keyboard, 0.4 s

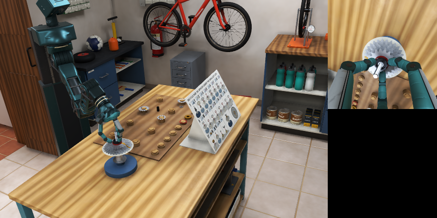R -258 689 1129, 15 98 -14, -74 21 64, 34, tips 0 -26 152, 21 12 152, -21 12 152. Base. Camera 849, -3 45 89, 100 7 0

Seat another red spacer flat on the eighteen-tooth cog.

> d2 z3 thumb 0 -3 1 index 6 3 2 middle -5 4 2
